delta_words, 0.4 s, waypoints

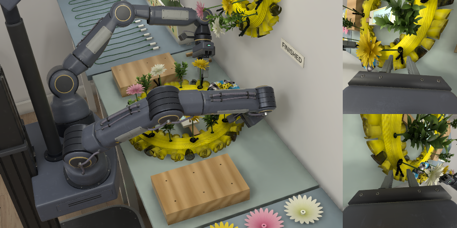R 112 1055 1337, -34 71 61, -51 -69 51, 37. L 17 1057 1604, -7 77 -64, -37 57 73, 37. Base. Camera 1136, -6 61 79, 99 10 0

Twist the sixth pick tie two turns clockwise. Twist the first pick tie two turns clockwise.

R left 1 down 2 away 2 tipaway 6 ccw 12 tipright 11 close 17 L down 2 near 3 tipaway 1 ccw 12 tipleft 11 close 20 B501500499
